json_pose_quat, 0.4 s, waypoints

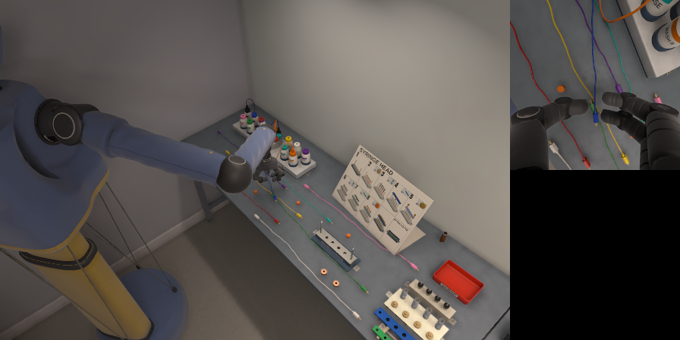R 492 -772 94, 17 -1 -98, 36 -93 7, 19, tips 0 -22 159, 15 20 160, -15 20 160. Base. Camera -709 -1126 1402, 67 24 -70, 23 -97 -10
{"arm": {"position": [0.492, -0.772, 0.094], "rotation": [0.019, 0.979, 0.186, 0.085], "gripper": 0.019, "thumb": [0.000, -0.022, 0.159], "index": [0.015, 0.020, 0.160], "middle": [-0.015, 0.020, 0.160]}, "base": [0.000, 0.000, 0.000]}

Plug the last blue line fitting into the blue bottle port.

{"arm": {"position": [0.451, -0.800, 0.048], "rotation": [-0.004, 0.965, 0.262, 0.000]}}
